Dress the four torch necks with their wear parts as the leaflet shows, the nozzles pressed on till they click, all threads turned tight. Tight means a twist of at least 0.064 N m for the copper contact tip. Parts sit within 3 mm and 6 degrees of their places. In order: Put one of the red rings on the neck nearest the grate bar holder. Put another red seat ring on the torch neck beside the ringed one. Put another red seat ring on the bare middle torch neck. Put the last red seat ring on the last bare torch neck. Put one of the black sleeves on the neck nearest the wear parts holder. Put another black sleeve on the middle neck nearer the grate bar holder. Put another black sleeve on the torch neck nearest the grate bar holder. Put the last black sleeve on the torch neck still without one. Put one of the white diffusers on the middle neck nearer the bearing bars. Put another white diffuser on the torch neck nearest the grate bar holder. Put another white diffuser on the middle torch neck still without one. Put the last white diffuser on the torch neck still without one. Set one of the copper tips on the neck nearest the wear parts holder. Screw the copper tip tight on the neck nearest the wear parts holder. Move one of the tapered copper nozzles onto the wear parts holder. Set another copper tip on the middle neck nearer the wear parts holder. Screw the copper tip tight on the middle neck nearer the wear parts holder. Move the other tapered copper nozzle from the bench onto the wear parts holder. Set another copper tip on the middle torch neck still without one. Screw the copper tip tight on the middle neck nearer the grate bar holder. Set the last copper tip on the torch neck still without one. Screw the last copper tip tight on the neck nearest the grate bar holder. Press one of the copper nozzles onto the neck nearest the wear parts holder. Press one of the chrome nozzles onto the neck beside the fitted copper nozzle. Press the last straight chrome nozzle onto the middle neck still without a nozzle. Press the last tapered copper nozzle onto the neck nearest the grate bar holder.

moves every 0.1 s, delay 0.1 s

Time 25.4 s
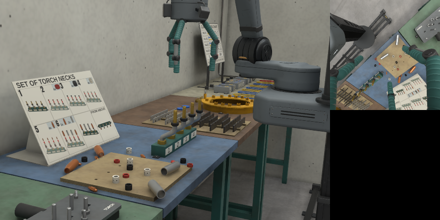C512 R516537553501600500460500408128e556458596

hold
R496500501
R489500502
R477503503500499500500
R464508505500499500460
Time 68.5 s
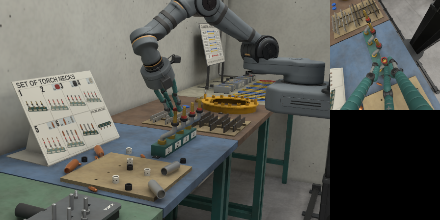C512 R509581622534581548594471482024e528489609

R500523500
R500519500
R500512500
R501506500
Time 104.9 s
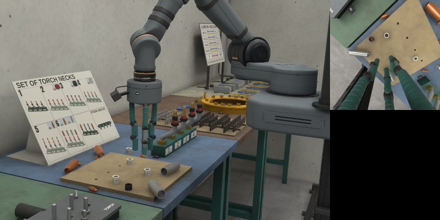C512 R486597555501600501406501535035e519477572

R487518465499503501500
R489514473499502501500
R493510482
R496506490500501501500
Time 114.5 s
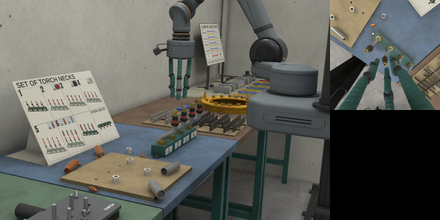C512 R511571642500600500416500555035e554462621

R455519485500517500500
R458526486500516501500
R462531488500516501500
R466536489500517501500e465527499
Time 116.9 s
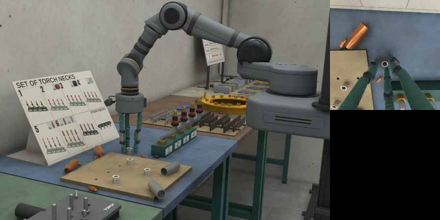C512 R469619629500600500469500595035e507500620

hold
R500500501
R500500501500500500479
hold
hold
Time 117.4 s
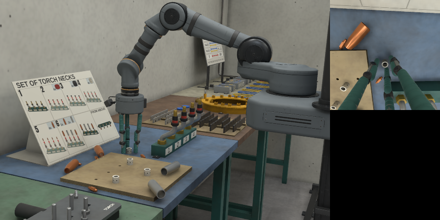C512 R469619629500600500469500595035e507501620

hold
hold
hold
hold
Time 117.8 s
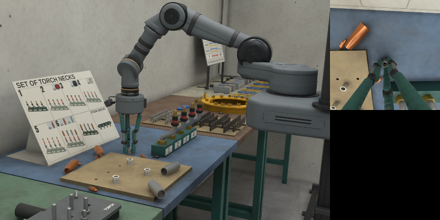C512 R469619629500600500469500595019e507500620

R500500500500500500494
hold
hold
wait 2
R500493500
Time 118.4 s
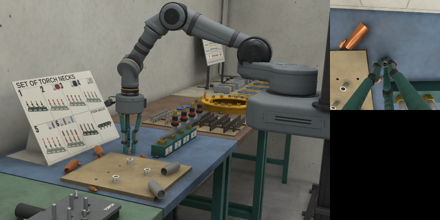C512 R469619629500600500469500595018e507501620

R501484500
R505472502500499499500
R510464506
R518459511500498499500
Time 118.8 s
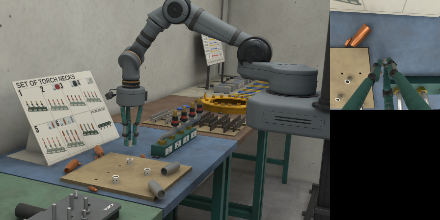C512 R471610630500600500468500595018e510495619

R525459516
R528458518499498500500
R529458518499497499500
R531461519500497499500
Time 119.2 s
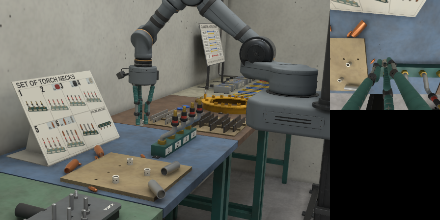C512 R481592636499600500465500594018e522481622

R533464521500497499500e537479509
R536469522500497498500
R540473525500497499500
R541479526500498499500
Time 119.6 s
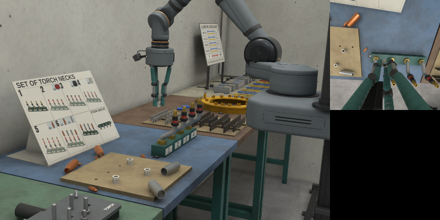C512 R496577645499600501460499592018e539470624

R543484527499498499500
R543490528499497499500
R542495527500497499500
R537498523
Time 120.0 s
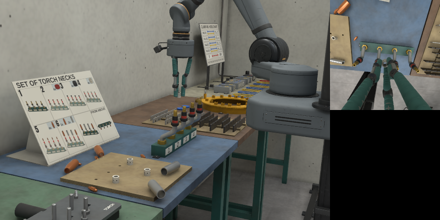C512 R515570656499600500457500590018e555464628

R529500518500499499500
R519501512500499499500
R512501507
hold
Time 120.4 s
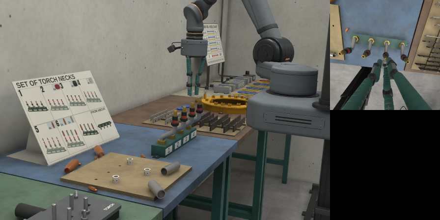C512 R527570663500600500455500589018e563463631

R501500501
hold
hold
R500500500
hold
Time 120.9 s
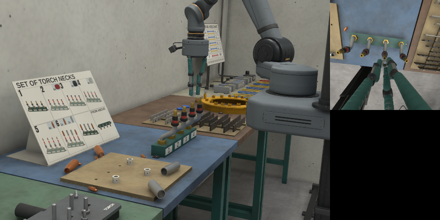C512 R527570664500600500455500589018e564463631

hold
R499506500
R498512500
R498515500
R499515500
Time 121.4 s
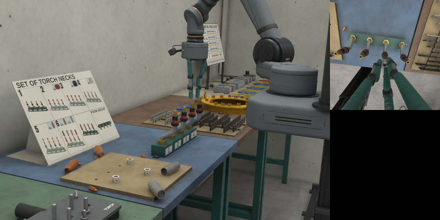C512 R527574664501600500455500589018e562464632

R500515499
R501514500
R500512500
R500509500
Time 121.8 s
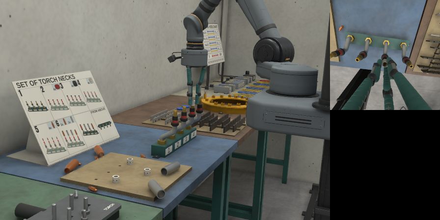C512 R527580664501600500455500589018e560466635

R500505500
R500502500
hold
R500501500500499500500
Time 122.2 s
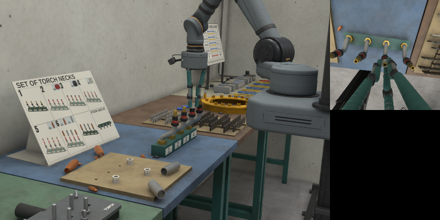C512 R527582664500600500455500589018e559467636

hold
hold
R500501500500500500517
hold
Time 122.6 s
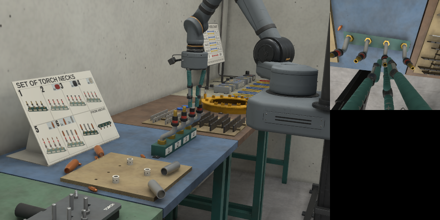C512 R527582664500600500455500589018e559467636

hold
hold
hold
hold
